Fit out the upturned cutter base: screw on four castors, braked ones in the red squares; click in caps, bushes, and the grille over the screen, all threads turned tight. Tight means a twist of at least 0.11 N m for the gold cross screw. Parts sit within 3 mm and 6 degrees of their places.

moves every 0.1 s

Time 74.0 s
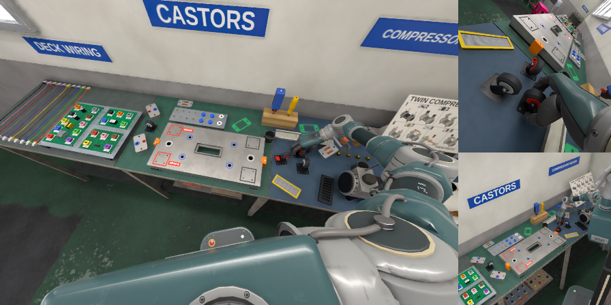C561 R592671351499600500400499502048t515515624i524578625m506578625r490540566l479539559e608580282 E490560

Rt500512500i500489500m500489500
Rt500512500i500488500m500489500
Rt500511500i500488500m500488500
Rt500500499i500499500m501500500
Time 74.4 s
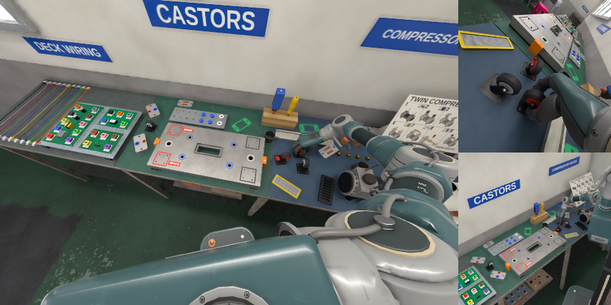C561 R592671351499600500400499502027t515526625i524568626m506569625r490540566l479539559e608580282 E490560

Rt500505498i499499499m500499499r500500498l500501499
Rt501506498i499500499l500501498
Rt501510498i499494499m500494499r500500497
Rt501510498m500493499l500500498
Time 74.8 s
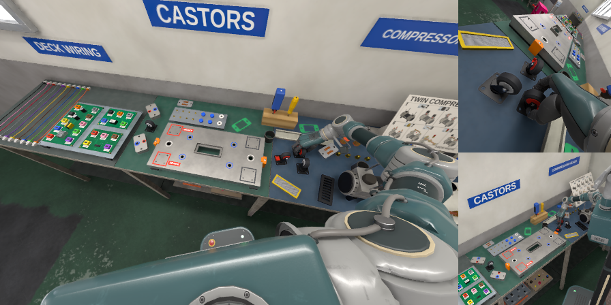C561 R592671351499600500400499502026t515527624i523567625m506568625r490540564l479540558e608580282 E490560

Rt501511498i500493499r500501498l500500498
Rt501513497r500501498
R499499497t501514497m499493498
R499497497t501515496i499493498r499500498l500501499
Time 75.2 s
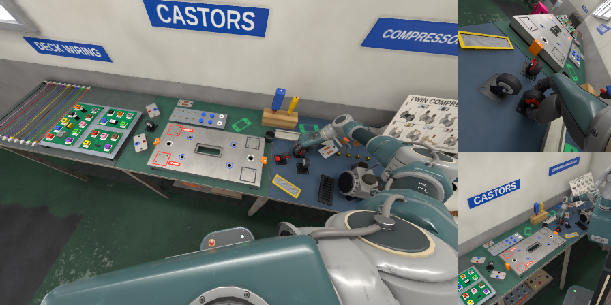C561 R592671351499600500400499502025t515527624i524566626m506567626r490541562l479540556e608580282 E490560

R499491497
R499483498t502517496i499491498m500491497l500500499
R497474498
R494466498t502519495i499490497m500490496r500501499l501500499e502487505
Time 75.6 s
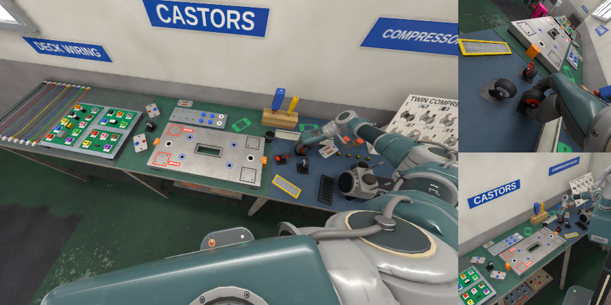C561 R592663351500600500400500502024t515527624i524566626m506567626r490541560l478540555e611576280 E490560

R486464497
R476467497500501500500t502521493m499489495r500501498l500501499
R463475495t503522493i498489497m499488495
R453482495500502501500
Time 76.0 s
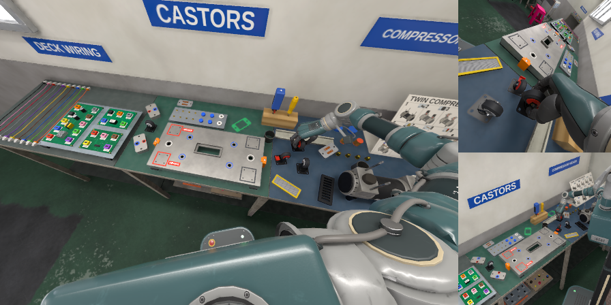C561 R583652351500600500400500503024t515527624i524566626m506567626r490542559l478541553e615568276 E490560

R446490494t503524492i498488496m500487495l501500499
R443495494500502500500
R441498494t503526491i498487496m500486494r500501498l500500499e487510519
R441498494501502500500e485511522
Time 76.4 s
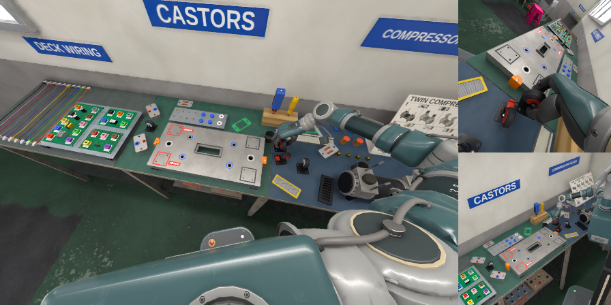C561 R561649348500600500400500505024t515528624i524566625m507567626r490542558l478541553e615569278 E490560

R441497494t503528490i498486496m499485494l500500499e483513524
R441498494500502500500e481515525
R441498493500502500500e478516527
R442498494e476516528
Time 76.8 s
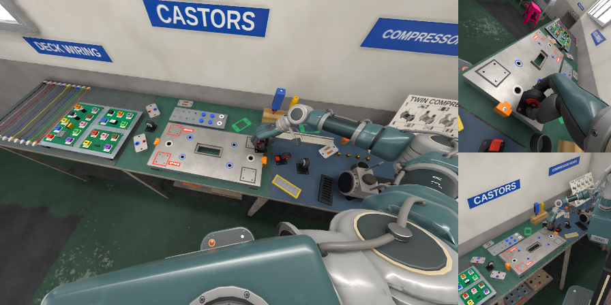C561 R537648347500600500400500508024t515528624i524566626m506567626r490543557l478541552e610572284 E490560

R442498493500502500500e473517529
R442498494e471515530
R441498493500502500500e467515531
R441499494e464515531
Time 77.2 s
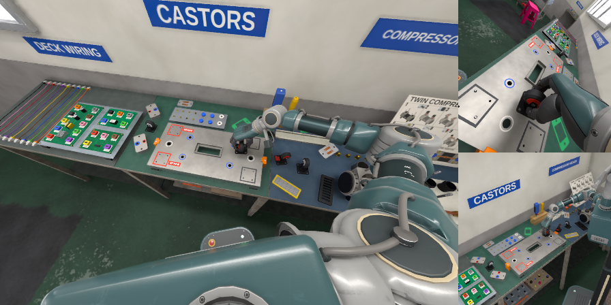C561 R511648344501600500401501510024t515528624i524566626m506567626r490543557l478541552e601576294 E490560

R441499493500502500500e461516530
R442500493e459515529
R442500493501502501500e457514527
R442501493501502501500t504528490i498485495m499484493r500500499l500501499
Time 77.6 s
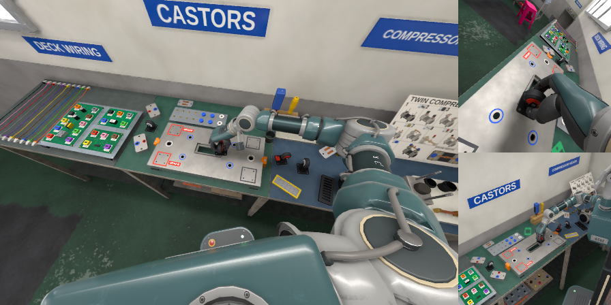C561 R488648342500600500401500513024t515528624i524566626m506567626r490543557l478541552e587581304 E490560

R442501493500502500500
R442501492500502500500
R442501492500502500500
R442502492
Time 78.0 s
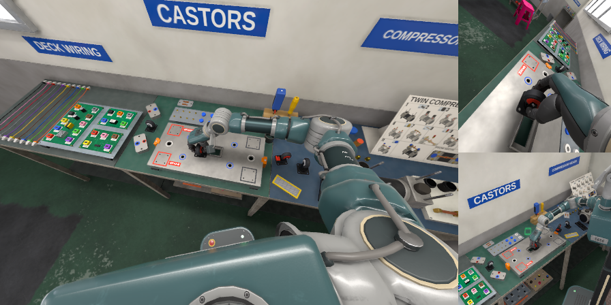C561 R464648340500600500401500515024t515528624i524566626m506567626r490543556l478542551e569586311 E490560

R442502493501502500500e442507513
R442502493501502500500
R442502493501502500500
R442503492
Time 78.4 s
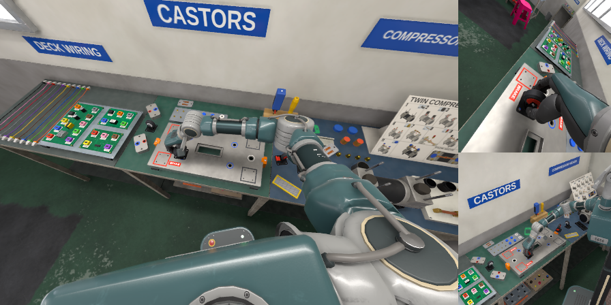C561 R441650338500600500402500518024t515528624i524566626m506567626r490543556l478542551e548589315 E490560

R445505492500501500500
R449507493500502500500
R458510494
R469511495
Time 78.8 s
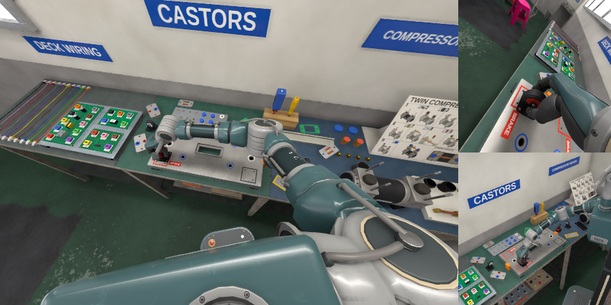C561 R421653336501600499402501519024t515528624i524566626m506567626r490543556l478542551e527591312 E490560

R482510496
R492507497
R498504497
hold
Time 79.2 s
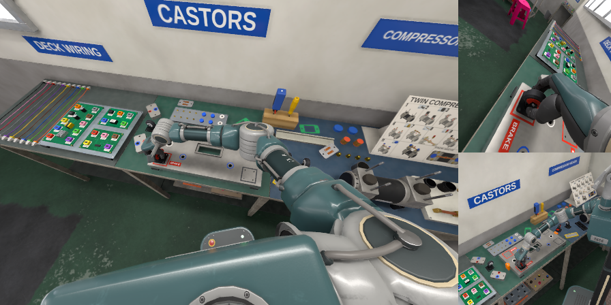C561 R417656335501600500402501519024t515528624i524566626m506567626r490543556l478542551e521592310 E490560

hold
hold
R502500497502501501500e495498501
R502501497503501501500
R502502498504501501500
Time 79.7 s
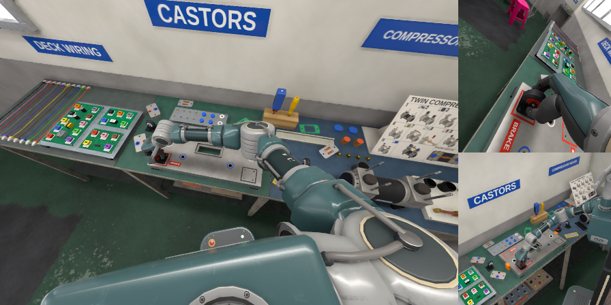C561 R418656335499600502402499520024t515528624i524566626m506567626r490543556l478542551e522592311 E490560

R502503497504501501500
R502505497504501501500
R502505497
R501505497502500500500
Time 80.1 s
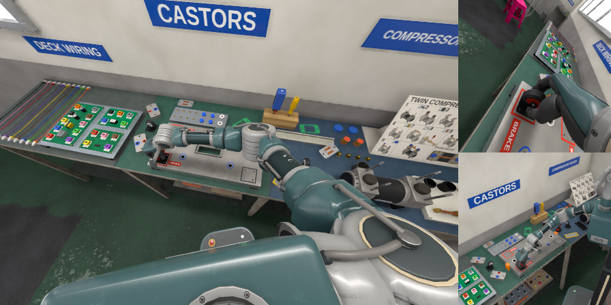C561 R418658336498600507402497521024t515528624i524566626m506567626r490543556l478542551e523593310 E490560

R501504497
R501503497
R501502497
hold
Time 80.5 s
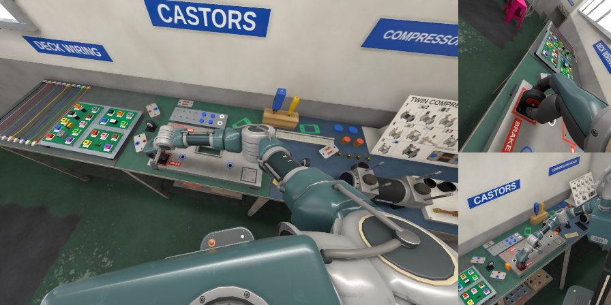C561 R418659336498600508402496521024t515528624i524566626m506567626r490543556l478542551e523594310 E490560

hold
R501500497500504500500
R500501497500508500500
R500501497500512500500
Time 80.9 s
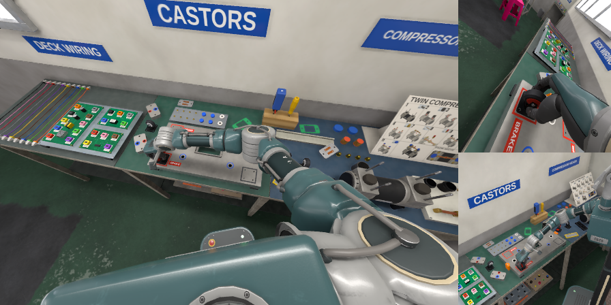C561 R418659336498600508404496527024t515528624i524566626m506567626r490543556l478542551e523595309 E490560

R500501497500515499500
R500501498500518499500
R499501498500518500500
R499501498501518500500e487504493
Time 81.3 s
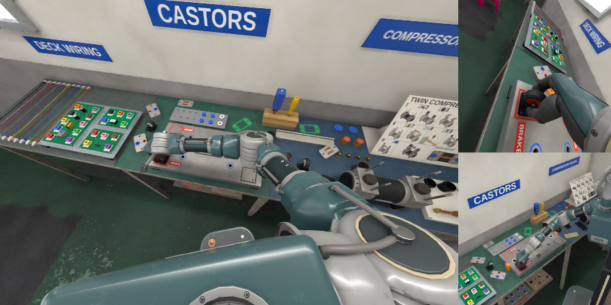C561 R418659336500600508413496548024t515528624i524566626m506567626r490543556l478542551e521598306 E490560

R499501498501518500500
R499501498500518500500
R499501498500518500500
R500501498500518499500t505527490m499483492e482497495
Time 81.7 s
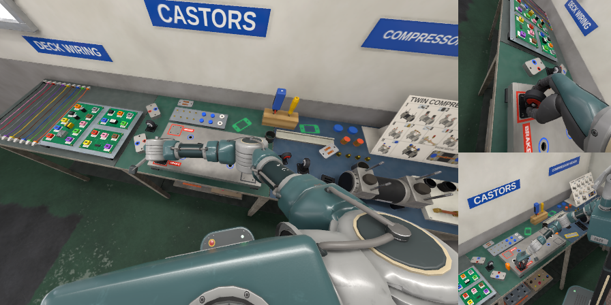C561 R417659336502600508428496569024t515528624i524566626m506567626r490543556l478542551e518601303 E490560

R500501498500517499500e482491499
R500501498500514499500
R500501498500510500500
R500501497500505500500
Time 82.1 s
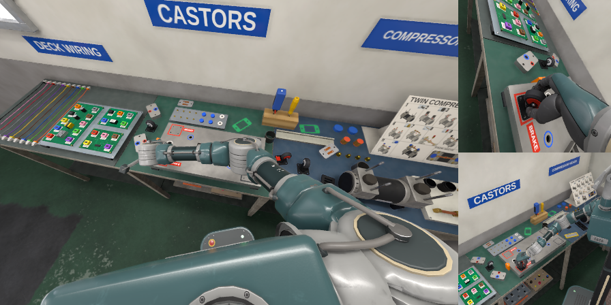C561 R417659336503600507443496582024t515528624i524566626m506567626r490543556l478542551e513600302 E490560

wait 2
Rt504521494i498489497m500487495
Rt501507498i499496499m500496498
Rt500499500i500501500m500501500
Rt500499500m500501500
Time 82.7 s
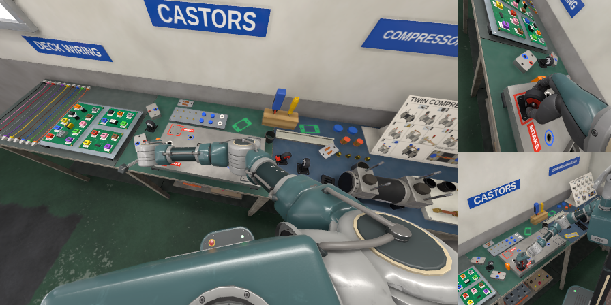C561 R417659336503600507445496583026t515527624i524567626m506568626r490543556l478542551e513600302 E490560

Rt500498500i500501500m500502500
Rt500498500i500502500m500502500
R501501499t500494500i500505500m500505500r500499502l500499501
Rt500492500i500508499m500508499r500497503l501497503
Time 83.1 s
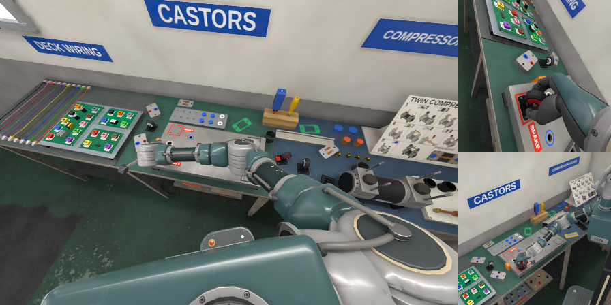C561 R417660336504600507444496583032t515524624i524570626m506571626r490542556l478542551e513600302 E490560

Rm500505499r500498506l501497504
Ri500503500r500499504l501499505
Rr500500503
Rr500500502l501499503
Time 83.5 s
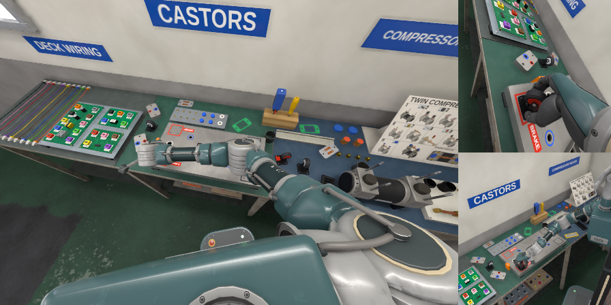C561 R417660336504600507444496583044t515517624i524576626m506576625r490540562l478539556e513600302 E490560

Rr500500502l500500502
Rr500500502l500500502
Rr500500502
Rt500498500i500502500m500502500r500500502
R501497498
R501493498
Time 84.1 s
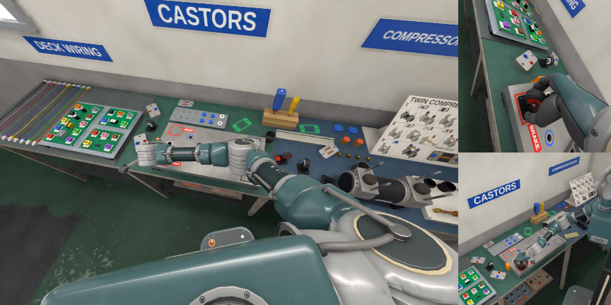C561 R417659336504600507444496583047t515516624i524577626m506578625r490540565l478539559e513600302 E490560

R501486499
R501479499500501500500
R502472499e499483512
R504468498500500500500e503475518
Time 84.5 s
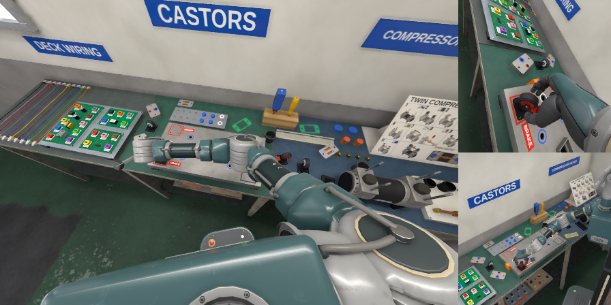C561 R417651336503600507445496584048t515516624i524578626m506578625r490540566l478539559e514597305 E490560

R512469498500498500500e512477519
R522475498500497500500e523486516
R536483497499495500500e536494514
R546490497499494500500e547497512
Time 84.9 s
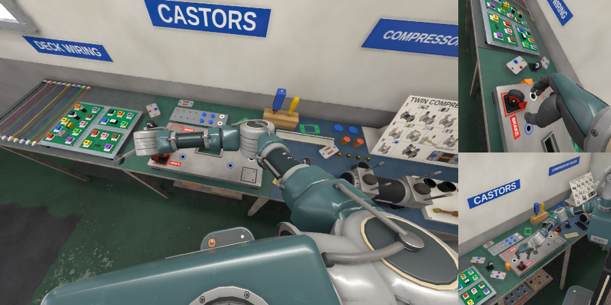C561 R424641336503600507443495582048t515515624i524578626m506578625r490540566l478539559e524590312 E490560

R553495497499493500500e555498509
R555498496499492500500e558502503
R557500496499492500500
R556501496499492500500
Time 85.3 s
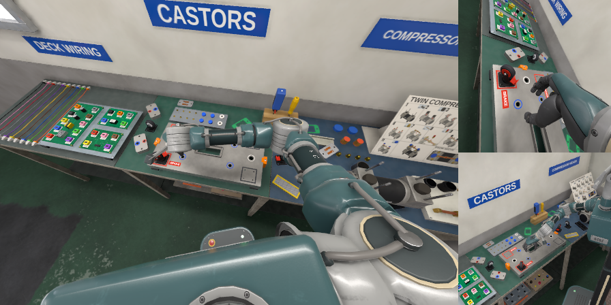C561 R448639335501600506434496575048t515515624i524578626m506578625r490540566l478539559e548591314 E490560

R556500497500492499500
R556501496499492499500
R556502496499492499500
R555502496499492500500e554480485
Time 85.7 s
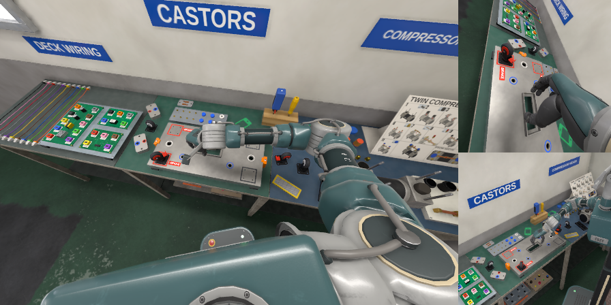C561 R471639335501600506426497567048t515515624i524578626m506578625r490540566l478539559e573587309 E490560

R555503496499492500500
R555503497499492500500
R555504496499492499500
R556504496499492499500
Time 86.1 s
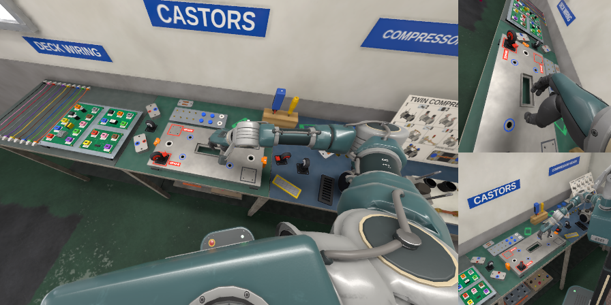C561 R493640335500600505418497558048t515515624i524578626m506578625r490540566l478539559e595578299 E490560

R555505496499492500500
R555506496499493500500
R555506496499493500500
R555506496499492499500
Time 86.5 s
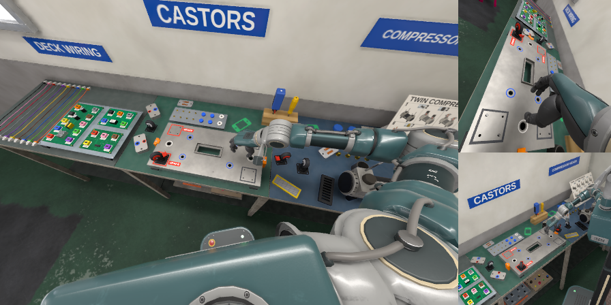C561 R516642334500600504413498548048t515515624i524578626m506578625r490540566l478539559e610568286 E490560

R555506496499492499500
R555507496499492499500
R555508496500492500500
R555508496500491500500
